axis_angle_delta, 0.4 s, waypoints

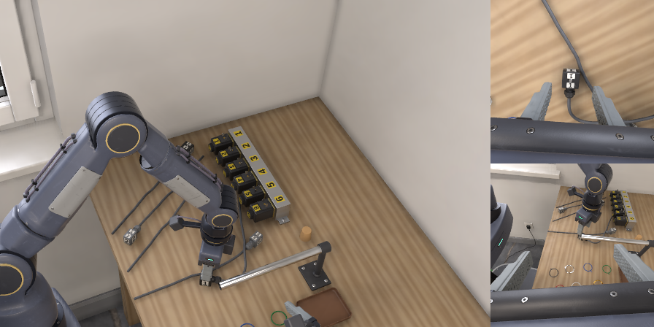R 463 -81 331, -14 85 -51, 97 23 12, 110. L 471 228 72, -7 4 -100, 47 88 0, 54. Camera 178 -577 1376, 27 61 -74, 94 -34 7

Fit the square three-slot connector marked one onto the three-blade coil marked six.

right position: 0.0 0.0 0.0
left position: -0.3 0.4 -5.1; rotation: -0.64 0.03 0.77 0.7
